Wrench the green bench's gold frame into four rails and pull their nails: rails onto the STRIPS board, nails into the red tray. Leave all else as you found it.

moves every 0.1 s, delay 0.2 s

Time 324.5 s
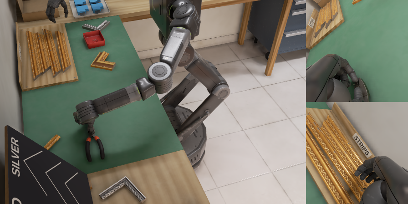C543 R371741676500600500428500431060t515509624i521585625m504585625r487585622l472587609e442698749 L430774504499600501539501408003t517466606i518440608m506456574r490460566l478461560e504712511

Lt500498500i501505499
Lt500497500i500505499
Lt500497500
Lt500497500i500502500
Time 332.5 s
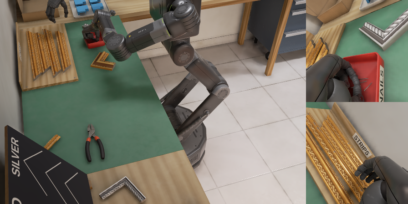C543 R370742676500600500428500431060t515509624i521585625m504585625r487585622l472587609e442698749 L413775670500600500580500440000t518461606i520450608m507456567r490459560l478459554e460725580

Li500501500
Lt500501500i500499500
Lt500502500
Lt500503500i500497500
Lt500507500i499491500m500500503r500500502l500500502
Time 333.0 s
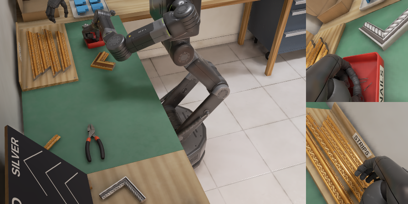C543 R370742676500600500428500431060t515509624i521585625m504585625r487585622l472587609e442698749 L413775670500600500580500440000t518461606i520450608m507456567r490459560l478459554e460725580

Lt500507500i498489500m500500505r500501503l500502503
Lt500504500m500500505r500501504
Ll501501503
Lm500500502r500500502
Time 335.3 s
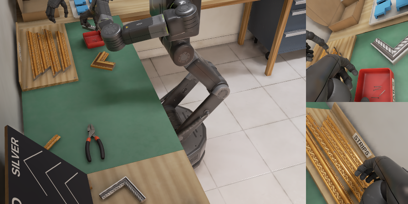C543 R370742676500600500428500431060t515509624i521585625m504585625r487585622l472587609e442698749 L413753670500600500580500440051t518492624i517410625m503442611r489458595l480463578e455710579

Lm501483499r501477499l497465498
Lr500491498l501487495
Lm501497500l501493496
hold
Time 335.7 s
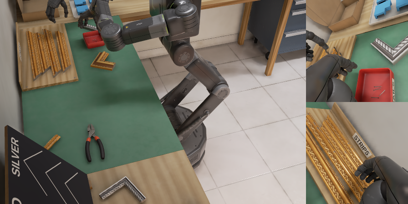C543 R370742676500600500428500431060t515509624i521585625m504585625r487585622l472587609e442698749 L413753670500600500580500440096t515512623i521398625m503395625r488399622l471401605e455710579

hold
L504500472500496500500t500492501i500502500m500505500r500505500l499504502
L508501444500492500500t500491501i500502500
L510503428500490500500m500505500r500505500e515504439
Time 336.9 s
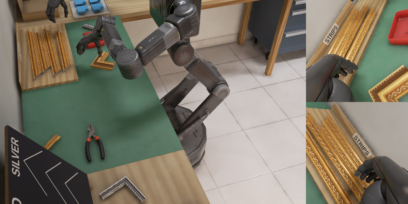C543 R371742676500600500428500431060t515509624i521585625m504585625r487585622l472587609e442698749 L420757612500600500594500465082t515499625i521401626m504403625r487403621l472405607e474713533

L510503432500491500500
L510503433500491500500
L510503431500491500500
L510502431500491500500e546486480
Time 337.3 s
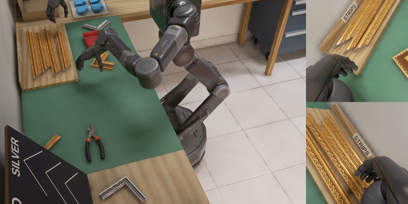C543 R371742676500600500428500431060t515509624i521585625m504585625r487585622l472587609e442699749 L424758583499600500598501478085t515503624i521403625m504403625r487403621l472405607e494710516

L510503431499490499500e544485483
L510503433499490500500e540487488
L509503432500490500500
L510503432500491500500
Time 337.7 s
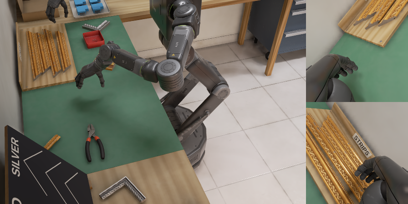C543 R371741676500600500428500431060t515509624i521585625m504585625r487585622l472587609e442698749 L427760554500600500600500492085t515503624i521403625m504403625r487403621l472405607e514705506

L510503432500491500500
L510504432500490500500
L509503432500490500500
L509502431499491500500
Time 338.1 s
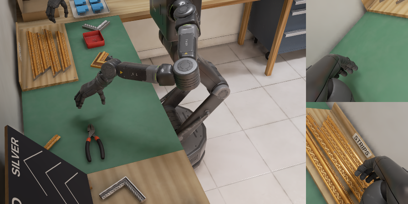C543 R371741676500600500428500431060t515509624i521585625m504585625r487585622l472587609e442699749 L431761526500600500600500505085t515503624i521403625m504403625r487403621l472405607e528701503

L509503433499491500500
L510503433500490500500
L509502437500491500500e501497500
L506501460499494500500
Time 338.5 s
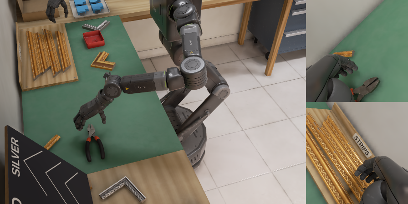C543 R371741676500600500428500431060t515509624i521585625m504585625r487585622l472587609e442699749 L434763497500600500598500519085t515503624i521403625m504403625r487403621l472405607e535700503

L502499486
hold
hold
hold
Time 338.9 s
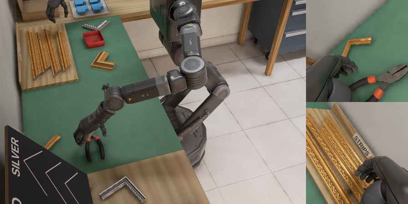C543 R371741676500600500428500431060t515509624i521585625m504585625r487585622l472587609e442698749 L436764482500600500597500526085t515503624i521403625m504403625r487403621l472405607e535699503

hold
L500499501
L500499502
hold
hold
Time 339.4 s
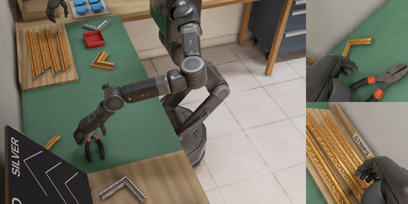C543 R371741676500600500428500431060t515509624i521585625m504585625r487585622l472587609e442698749 L436764483500600500597500526085t515503624i521403625m504403625r487403621l472405607e535699503

hold
L501510500500501500500
L501520499
L501524500
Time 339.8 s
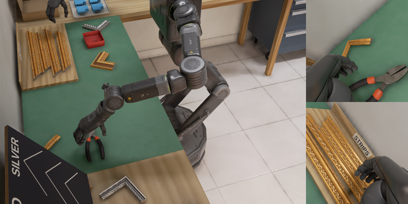C543 R371741676500600500428500431060t515509624i521585625m504585625r487585622l472587609e442698749 L436764483500600500597500526085t515503624i521403625m504403625r487403621l472405607e535699503

L500520500
L500512501
L501503500
hold
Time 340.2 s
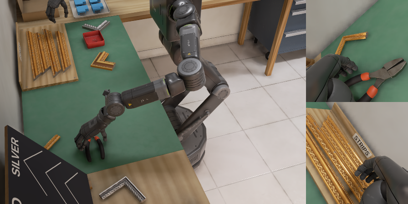C543 R371741676500600500428500431060t515509624i521585625m504585625r487585622l472587609e442698749 L436773483500600500597500525085t515503624i521403625m504403625r487403621l472405607e533702503

hold
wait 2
Lt500495500i500505500m500506500r500505500l500505502
hold
Lt500495500i501505500r500505500l500505502
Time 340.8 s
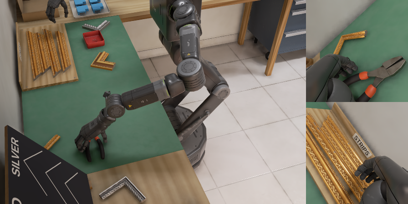C543 R371741676500600500428500431060t515509624i521585625m504585625r487585622l472587609e442698749 L436774483500600500597500525084t515503624i520404625m504403625r487403621l472405607e533702503

Lt500495500i501505500m500505500r500505500l500505501
Lt500495500i500505500m500506500r500505500l500504500
Lt500495500i500505500r500505500l500503500
Lt500495500i500505500m500505500r500505500l500503500
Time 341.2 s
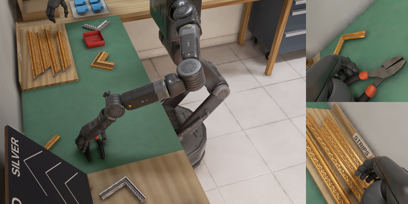C543 R371741676500600500428500431060t515509624i521585625m504585625r487585622l472587609e442698749 L436774483500600500597500525071t515496624i521411625m504409625r487410621l473413610e533702503

Lt500495500i500505500m500505500r500499500l500504500
Lt500495500i500505500m499505500r500498500
Lt500501500i500505500m499505500l500503500
Lt500501500i500505500m500500501l500504500
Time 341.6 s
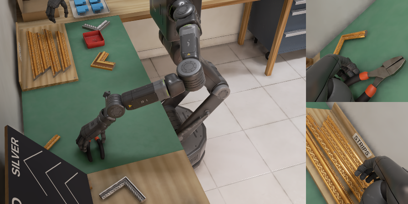C543 R371741676500600500428500431060t515509624i521585625m504585625r487585622l472587609e442698749 L436774483500600500597500525061t515492624i521416625m504416625r487413621l473418610e533702503

Li500505500
Li500505500m500498500l500503500
Lt500499500i500501500m500501500l500500499
Lt501483499i500508499m500505499r500502500
Lt502466494i499516497m500509498r500504500l500499500
Lt503456489i499522496m500511498r500506500
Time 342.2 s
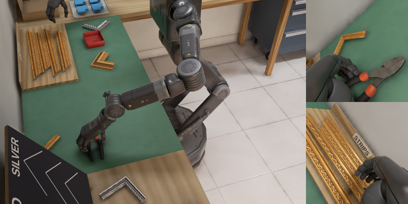C543 R371741676500600500428500431060t515509624i521585625m504585625r487585622l472587609e442698749 L436774483500600500597500525058t515492624i521421625m504417625r487412621l472423609e533702503

Lt503459489i499523495m500512498r500506500
Lt504458487i499526494m501515497r500506500l500503500
Lm501516497
Lr500506500
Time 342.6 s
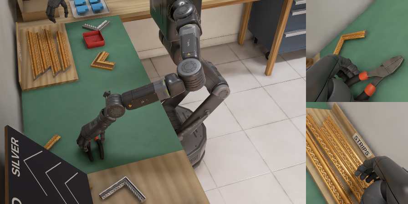C543 R371741676500600500428500431060t515509624i521585625m504585625r487585622l472587609e442698749 L436774483500600500597500525052t515487624i521421625m504418625r487416622l472422609e533702503

hold
hold
L500493500
L500485500
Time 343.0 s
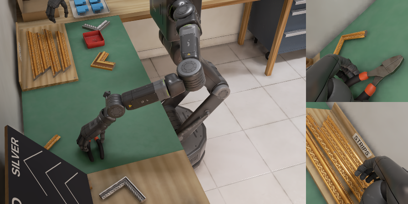C543 R371741676500600500428500431060t515509624i521585625m504585625r487585622l472587609e442698749 L436774483500600500597500525052t516487624i521421625m504419625r487417622l472425609e533702503

L499474500500500501500t501457487i500526494r501505499
L500469501
L501476502
L501489501
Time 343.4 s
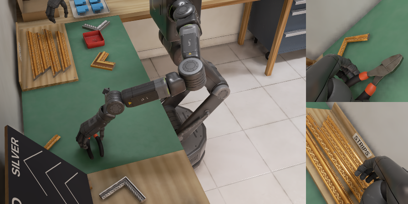C543 R371741676500600500428500431060t515509624i521585625m504585625r487585622l472587609e442698749 L436767482500600500597500525052t517488624i521421625m504419625r487418622l472425609e534701503

hold
hold
L500490516
L500483532500501500500
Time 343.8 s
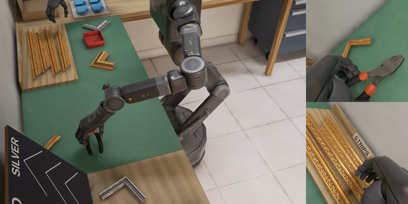C543 R371741676500600500428500431060t515509624i521585625m504585625r487585622l472587609e442698749 L436764482500600500597500525052t516488624i522422625m504419625r488418622l472425609e535699503

L501483542500508500500
L501490544500515500500
L501497545500521500500
L500501545500525500500
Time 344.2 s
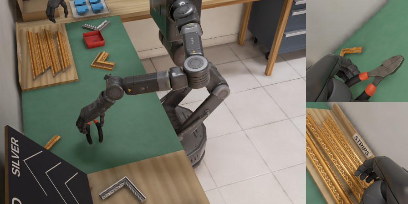C543 R371741676500600500428500431060t515509624i521585625m504585625r487585622l472587609e442698749 L436759495500600500598500518052t516488624i522422625m504419625r488418622l472425609e537698503

L500503544500527500500t500457487e494501500
L500505541501525500500e491502500
L500511531501517500500e492503500
L501518519500509500500
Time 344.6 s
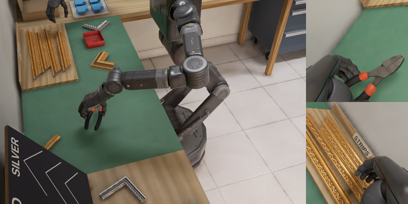C543 R371741676500600500428500431060t515509624i521585625m504585625r487585622l472587609e442698749 L436760514500600500598500482052t515488624i522422625m504419625r488417622l472425609e537698503

L501522507500504500500
L501523502
L501519500
L501512500
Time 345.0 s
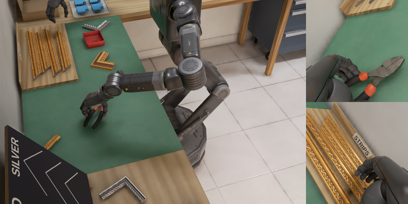C543 R371742676500600500428500431060t515509624i521585625m504585625r487585622l472587609e442698749 L436769520500600500595500469052t515488624i522422625m504419625r488417621l472425609e534701503

L501505500
hold
hold
hold
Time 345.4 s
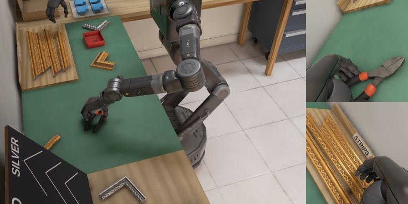C543 R371741676500600500428500431060t515509624i521585625m504585625r487585622l472587609e442698749 L436773520500600500595501469052t515488624i522422625m504419625r488417621l472425609e533703503

Lt500477496i499513498m500508498r500503500
L500498501t501500500i500500501m500501500r500501500
L500495501t500501500i500499500m500499500r500499500l500499500
L501489500t500501500i500499500m500498500r500498500l500498500
L501477500t500501500i500498500m500498500r500497500l500497500
L502467501t500501500i500497500m500497500r500496500l500496500
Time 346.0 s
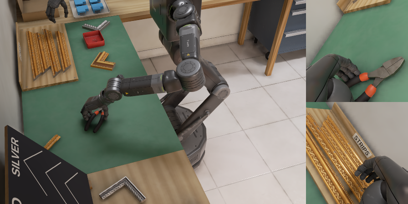C543 R371741676500600500428500431060t515509624i521585625m504585625r487585622l472587609e442698749 L436773521500600500595500469057t515491624i522420626m504418625r488417622l472424609e532703503

L506459502t500506500i500492500m500492500r500492500l500488500
L511454504t500509500i500489500m500489500r500489500l501487499
L516450505t500506500i500493500m500493500r500493500
L517452506m500498500r500498500
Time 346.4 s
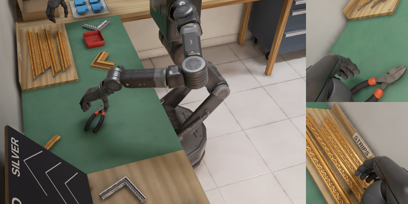C543 R371741676500600500428500431060t515509624i521585625m504585625r487585622l472587609e442698749 L438758521500600500595500469066t515494624i522414626m504412626r488409622l472414609e536699503

L512469504m500502500r500502500l500498499
L505488502t500499500r500504500
Lr500503500
L499500500l499499500
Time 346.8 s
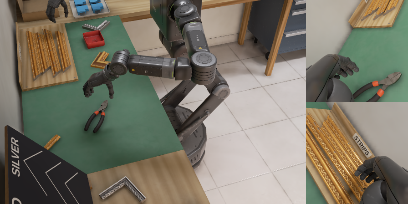C543 R371741676500600500428500431060t515509624i521585625m504585625r487585622l472587609e442698749 L443743523499600500595501469075t515499624i522409626m504408625r488406622l473408608e542694503

hold
hold
hold
hold
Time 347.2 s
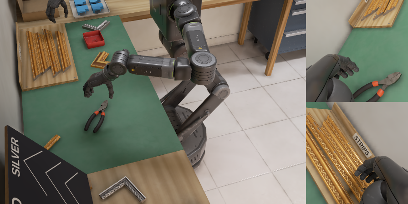C543 R371741676500600500428500431060t515509624i521585625m504585625r487585622l472587609e442698749 L443743523500600500595500469074t515498624i522409626m504409626r488408622l472407608e542694503

hold
hold
hold
hold
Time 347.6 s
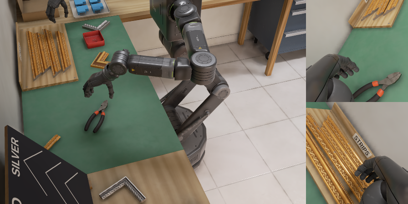C543 R371741676500600500428500431060t515509624i521585625m504585625r487585622l472587609e442698749 L443743523500600500595500469074t515498624i522409626m504409626r488408622l472407608e542694503

hold
hold
hold
hold
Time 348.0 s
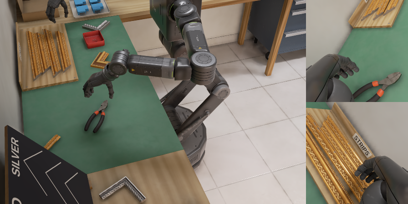C543 R371741676500600500428500431060t515509624i521585625m504585625r487585622l472587609e442698749 L443743523500600500595500469074t515498624i522409626m504409626r488408622l472407608e542694503

done
